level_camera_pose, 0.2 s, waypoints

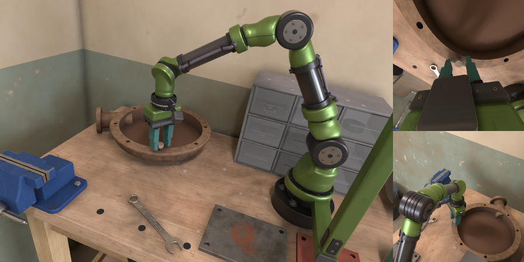R -52 427 651, 0 100 0, 77 0 64, 35. Camera 542, 7 50 87, 99 -13 0
R487607413500600500577500564035

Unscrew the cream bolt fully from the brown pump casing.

R487607413500600500576500565000
